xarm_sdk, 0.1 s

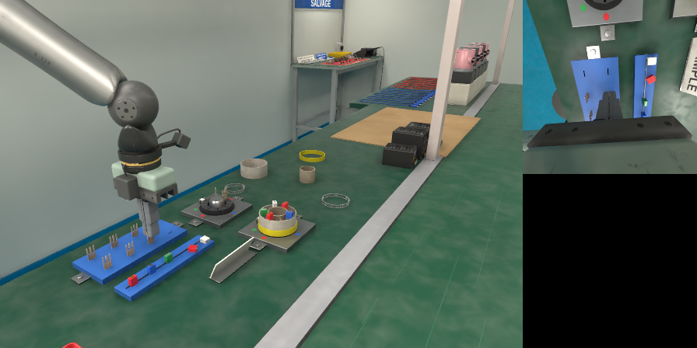R 358 -367 39, 0 0 -100, 0 -100 0, 1. Base. Camera -23 -879 386, 76 53 -37, 57 -82 -1
arm.set_servo_cartesian([358.3, -366.6, 39.4, -179.9, -0.2, 0.1])
arm.set_gripper_position(5)
base.move(0.0, 0.0, 0.0)

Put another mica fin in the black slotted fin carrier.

arm.set_servo_cartesian([359.1, -366.6, 56.7, -179.9, -0.3, 3.9])
arm.set_gripper_position(0)
base.move(-0.1, 0.0, 0.0)
